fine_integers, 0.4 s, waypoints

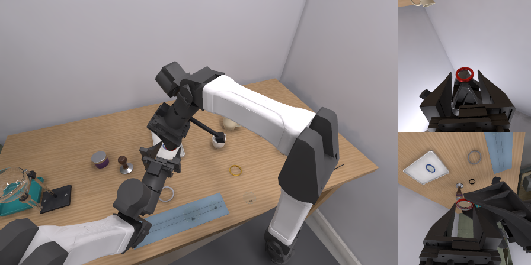R 413 -131 284, 35 43 -83, -76 65 1, 39. L 412 -122 271, 72 -65 24, 64 76 15, 58. Camera 26 -35 747, 62 -30 -73, -43 -90 0
41341,-13135,28417,-10790,23543,3412,3920,41160,-12157,27125,5778,12113,-4923,5824

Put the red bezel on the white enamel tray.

41333,-13131,28421,-10611,23632,3440,3742,41160,-12155,23625,6432,13411,-4847,5824
